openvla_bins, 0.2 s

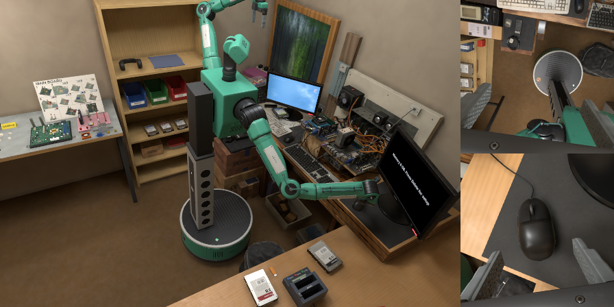R 708 254 1519, 23 41 88, 82 40 -40, 85. L 172 -808 1749, -5 77 64, 43 59 -68, 110. Base. Camera 2068, 5 -77 -64

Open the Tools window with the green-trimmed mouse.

129 133 136 126 128 128 197 128 128 128 128 128 128 255 128 128 128
